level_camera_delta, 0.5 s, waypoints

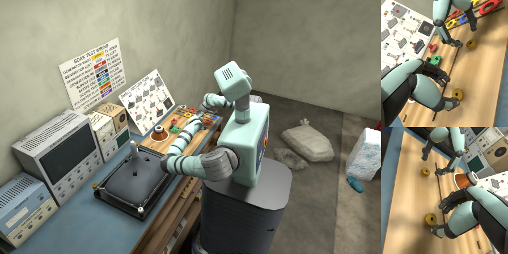R 46 1036 1280, -1 100 0, -92 -1 -38, 33, tips 12 16 105, 20 62 105, 5 62 106. L -9 1033 1163, 0 100 -1, 46 -1 -89, 33, tips 13 -16 105, 20 -62 105, 5 -62 105. Base. Camera 1868, 0 63 78, 100 0 0

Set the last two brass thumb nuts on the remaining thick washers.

R499528497500499500501t500500500i500500501m500500500 L499531499501499499501t501501500 B500500500
